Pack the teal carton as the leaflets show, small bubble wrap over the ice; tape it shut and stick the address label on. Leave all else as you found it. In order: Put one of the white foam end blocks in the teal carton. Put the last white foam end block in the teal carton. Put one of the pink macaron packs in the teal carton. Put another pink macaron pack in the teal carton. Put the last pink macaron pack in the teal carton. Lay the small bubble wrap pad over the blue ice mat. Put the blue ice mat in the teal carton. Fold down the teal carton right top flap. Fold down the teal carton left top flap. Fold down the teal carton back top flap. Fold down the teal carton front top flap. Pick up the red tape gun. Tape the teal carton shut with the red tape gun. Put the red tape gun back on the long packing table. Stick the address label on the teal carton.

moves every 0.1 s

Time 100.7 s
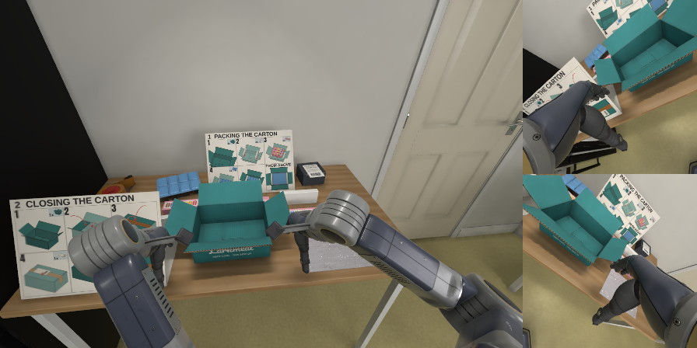C533 R523614337500600500480500598096t515488623i521606624m504606625r487607622l472604602e593601293 L442618329500600500519500402096t515512623i521394624m504394625r487393622l472396602e485616263 E489533

R499499499 L499500499
B501496505
B505487517
B510475532
R503501501 B514464547
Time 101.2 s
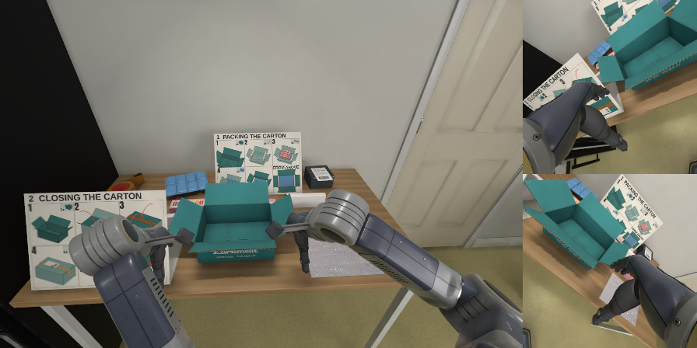C533 R523613338500600500480500598096t515488623i521606624m504606625r487607622l472604602e594601292 L442618330500600500519500402096t515512623i521394624m504394625r487393622l472396602e486616264 E489533

B518455558
L503499500 B521449566
B522446569
B522448568
B520452563
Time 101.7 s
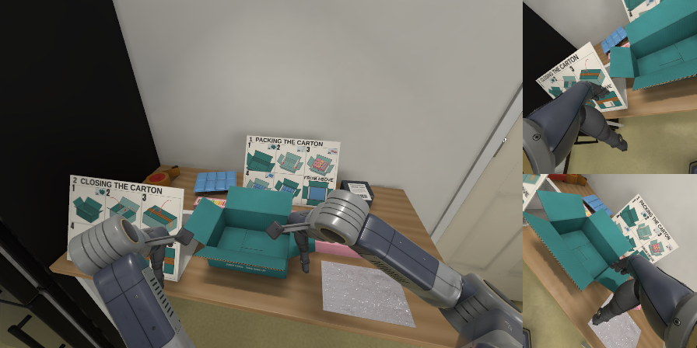C533 R522614337500600500480500598096t515488623i521606624m504606625r487607622l472604602e592601290 L441617329500600500519500402096t515512623i521394624m504394625r487393622l472396602e483616262 E489533

B517459554
B512469541
B508481526
hold
hold
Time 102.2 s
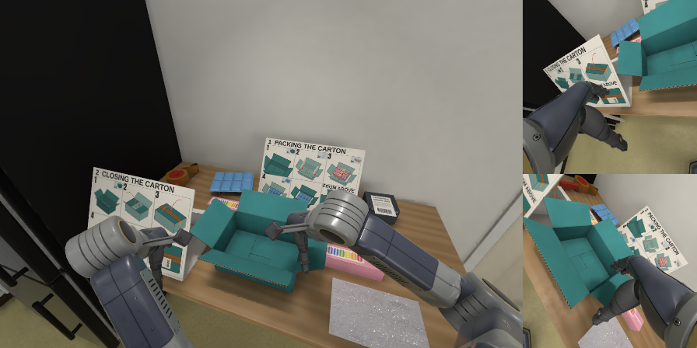C534 R522614337500600500480500598096t515488623i521606624m504606625r487607622l472604602e592601293 L441617329500600500519500402096t515512623i521394624m504394625r487393622l472396602e484616262 E489533

hold
hold
hold
hold
hold
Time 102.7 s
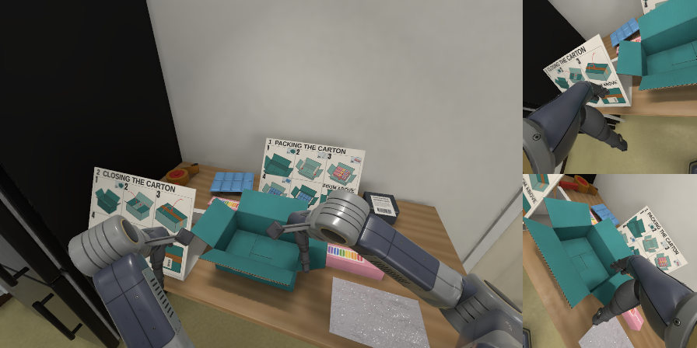C533 R523614337500600500480500598096t515488623i521606624m504606625r487607622l472604602e593601293 L442618329500600500519500402096t515512623i521394624m504394625r487393622l472396602e485616263 E489533

hold
R500499499t500501500i500499500m500499500r500499500
R508499506500503500500t500509501i500491501m500491500r500491500l500493504
R518499515500506500500t500512501i500487501m500488500r500488500l500491505
R527499525500508500500t500515501i500486501m500488500r500488500l501491504
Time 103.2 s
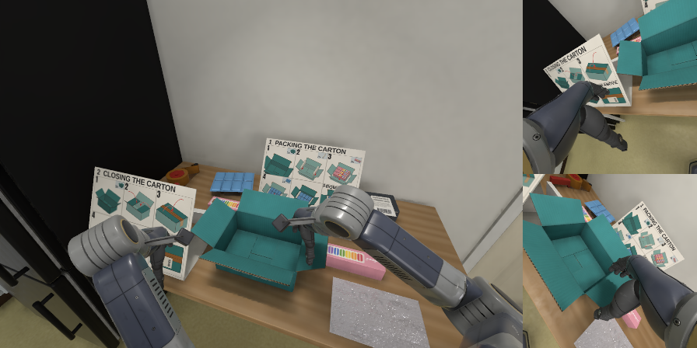C533 R528614342500600500486500599082t515498624i521594625m504596625r488596622l472597606e595601292 L442618329500600500519500402096t515512623i521394624m504394625r487393622l472396602e485616263 E489533

R535499531500510500500t500513500i500488500m500488500r500488500l501490504
R538499534501510500500t500512500i500489500m500488500r500488500l500492502e511495492
R539499534501509500500t500513500i500490500m500488500r500488500l500487501e511493493
R539499534501509500500t500512500i500489500m500488500r500488500l500488500e508493496
R539499534501509499500t500503500i500498500m500499500r500494500l500494500
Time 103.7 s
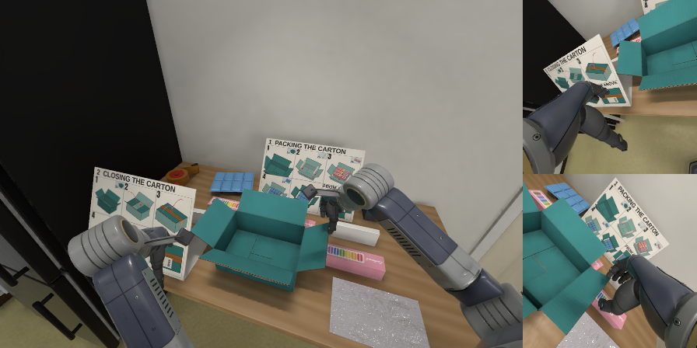C533 R549614361500600500504500600044t515518624i521576626m504578625r488577622l473579609e600599288 L442618329500600500519500402096t515512623i521394624m504394625r487393622l472396602e485616263 E489533

R539499535500509499500t501516497i500491498m500496499r500495500l500496500
R539500535500509500500t500502500i500497500m500496500r500497500l500497500
R538506534501509500500t501512498i500491499m500494499e501494503
R537512532501509500500t499495501i500501500m500498500e499496504
R535520530501509499500i500502500m500499500e497500504
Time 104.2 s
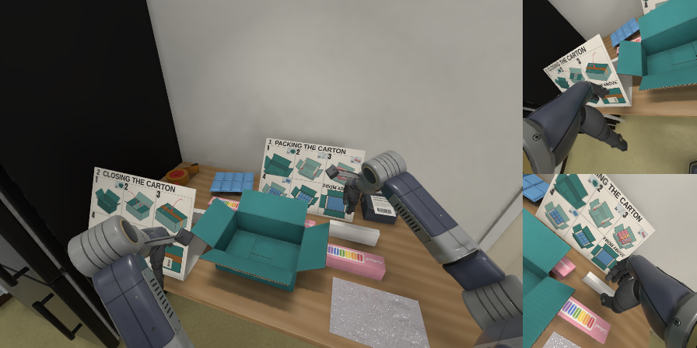C533 R571618380499600499521501598033t515525624i521571625m504574625r488574622l472576609e601595290 L441618329500600500519500402096t515512623i521394624m504394625r487393622l472396602e485616263 E489533

R531527528501508499500e494503504
R526533524501507500500e493506503
R521535519501505500500t500499500
R514530513501504499500
R507521507
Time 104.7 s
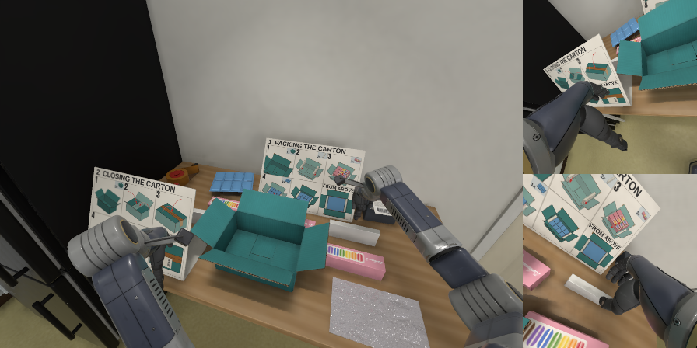C534 R583634391500600499531501595038t515520624i521573625m504573625r488574622l472576609e597598291 L441618329500600500519500402096t515512623i521394624m504394625r487393622l472396602e485616263 E489533

R502511503
hold
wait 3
R499498498
hold
R499498498
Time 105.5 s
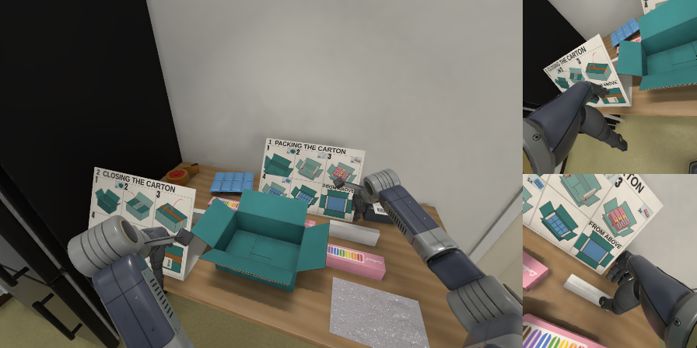C533 R584636391500600500531500595038t515520624i521573625m504573625r488574622l472576609e597599291 L441618329500600500519500402096t515512623i521394624m504394625r487393622l472396602e485616263 E489533

R498498498
hold
hold
R501511499500501500500
R504523499
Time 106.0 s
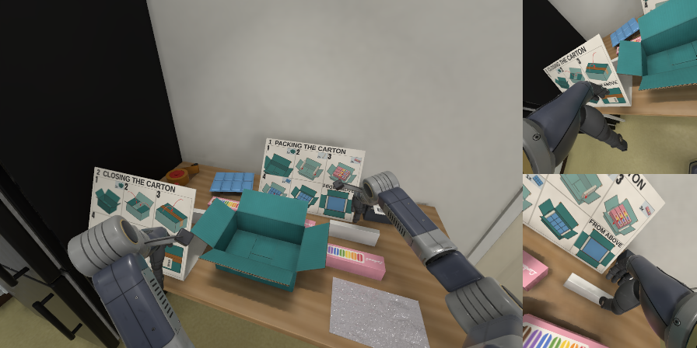C533 R584639391500600500531500595038t515520624i521573625m504573625r488574622l472576609e596600291 L441618329500600500519500402096t515512623i521394624m504394625r487393622l472396602e485616263 E489533

R504530499
R504531499e496510496
R502527499e496507498
R501520499e496506499
R499510499
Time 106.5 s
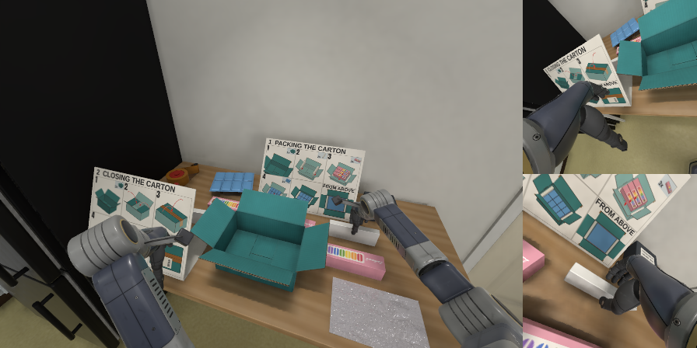C533 R586654391500600500531500595038t515520624i521573625m504573625r488574622l472576609e594605289 L441618329500600500519500402096t515512623i521394624m504394625r487393622l472396602e485616263 E489533

hold
hold
Rt500504500i500497500m500496500r500495500l500495500
Rt500505500i500496500
Ri500496500m500496500r500495500l500495500
Rt500504500i500496500m500496500r500495500l500495500
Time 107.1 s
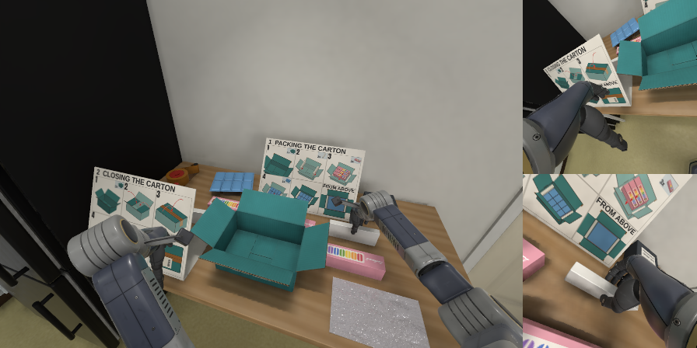C533 R586654391500600500531500595029t515525624i521569625m504569625r488568622l472570609e594605289 L441617329500600500519500402096t515512623i521394624m504394625r487393622l472396602e485616263 E489533

Rt500504500i500496500m500496500r500495500l500495500
Rt500504500i500496500m500496500r500495500l500495500
Rt500504500i500496500m500496500r500495500l500495500
Rt500504500i500496500m500496500r500495500l500495500
Rt500499500i500496500m500496500r500494500l500495500
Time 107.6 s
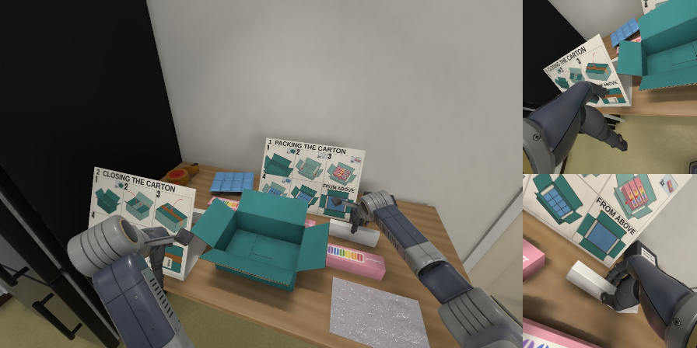C533 R586654391500600500531500595020t515529625i521564625m504563625r487561622l472562609e594605289 L441617329500600500519500402096t515512623i521394624m504394625r487393622l472396602e485616263 E489533

Ri500501500m500495500r500500499l500495500
Rt500504499i500499500m500501500r500498499l500499500
Rt500511498i500497499m500501500
Rt501514497i500495499m500499499r500499500
Ri500494498m500497499r500498499
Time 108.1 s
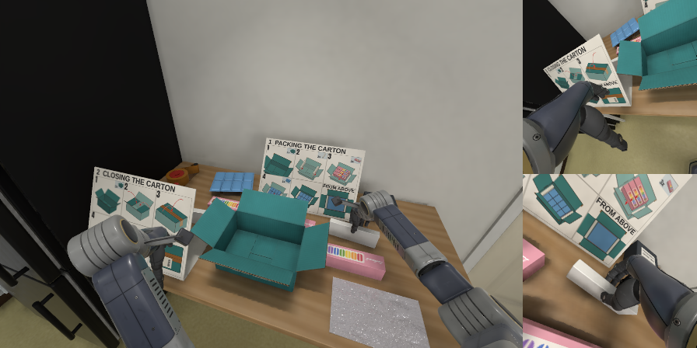C533 R586654391500600500531500595018t515530624i521563625m504562625r487560622l472560609e594605289 L441617329500600500519500402096t515512623i521394624m504394625r487393622l472396602e485616263 E489533

Rt500512497i500493498m500496498l501499500
hold
hold
Rm500497499
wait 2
R499487499
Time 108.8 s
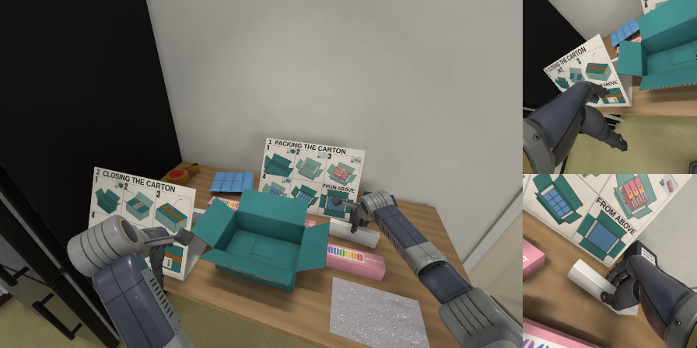C533 R586653391500600500532500595017t516530625i521563625m504562625r487560621l473559609e594605289 L441617329500600500519500402096t515512623i521394624m504394625r487393622l472396602e485616263 E489533

R499473499
R498460498
R496451497500499500500e509480506
R490447495500495500500
R483449493500491500500
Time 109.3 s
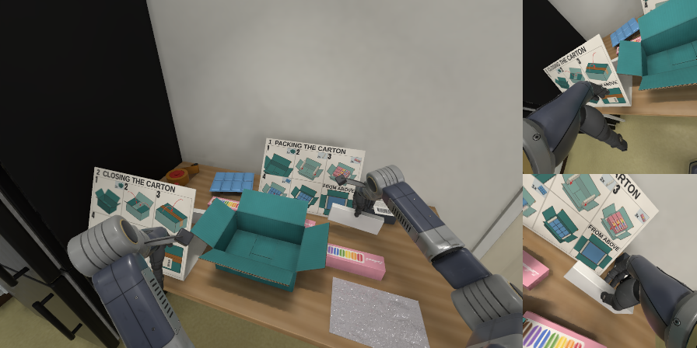C533 R583630390500600500527500596017t515530624i521563625m504562625r487559621l473559609e598598291 L441618329500600500519500402096t515512623i521394624m504394625r487393622l472396602e485616263 E489533

R476452491500487500500
R470457489500484500500
R463468486500482500500e502487506
R458480485499482500500
R456491484499482500500
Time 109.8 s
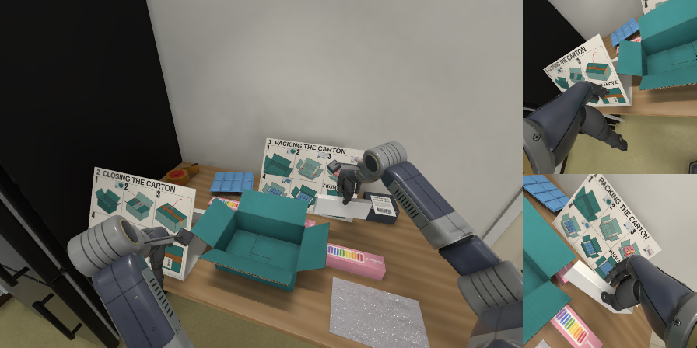C533 R564613384501600500496500600017t515530624i521563625m504562625r487559621l473559609e599591294 L441618329500600500519500402096t515512623i521394624m504394625r487393622l472396602e485616263 E489533

R454497483500482501500
R453499483500482501500e493504505
R453499483500481500500e492501507
R453499483500481500500e490501508
R454500483500482500500e489501509
